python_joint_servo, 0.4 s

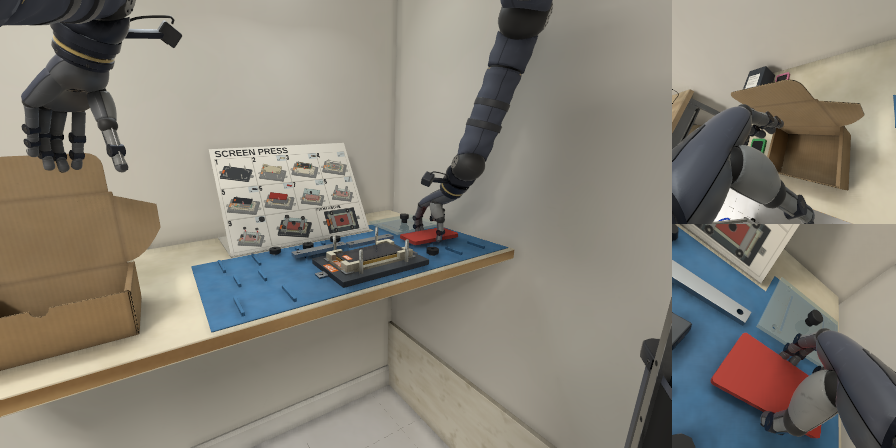R joints -7 74 -67 79 -33 -31 153, 240 -592 21, 1 -1 -100, 76 -65 2, 66, tips 15 7 124, 24 88 125, 6 88 125, -9 40 63, -21 39 57. L joints 42 12 -52 89 11 -83 50, 595 31 267, 0 0 -100, -100 0 0, 96, tips 15 12 123, 21 -106 124, 4 -106 125, -13 -107 122, -28 -104 102. Torso joints 946. Camera 82 308 301, 43 -86 -27, -90 -44 -3
right.servo_j([-0.117, 1.290, -1.169, 1.384, -0.577, -0.544, 2.673])
right.gripper.move(0.066)
right.move_thumb(0.015, 0.007, 0.124)
right.move_index(0.024, 0.088, 0.125)
right.move_middle(0.006, 0.088, 0.125)
right.move_ring(-0.009, 0.040, 0.063)
right.move_little(-0.021, 0.039, 0.057)
left.servo_j([0.734, 0.208, -0.903, 1.555, 0.199, -1.449, 0.880])
left.gripper.move(0.096)
left.move_thumb(0.015, 0.012, 0.123)
left.move_index(0.021, -0.106, 0.124)
left.move_middle(0.004, -0.106, 0.125)
left.move_ring(-0.013, -0.107, 0.122)
left.move_little(-0.028, -0.104, 0.102)
torso.move(0.946)

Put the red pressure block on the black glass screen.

right.servo_j([-0.119, 1.303, -1.169, 1.402, -0.569, -0.549, 2.668])
right.gripper.move(0.052)
right.move_thumb(0.015, 0.020, 0.124)
right.move_index(0.023, 0.080, 0.125)
right.move_middle(0.006, 0.083, 0.124)
right.move_ring(-0.010, 0.040, 0.059)
right.move_little(-0.021, 0.040, 0.054)
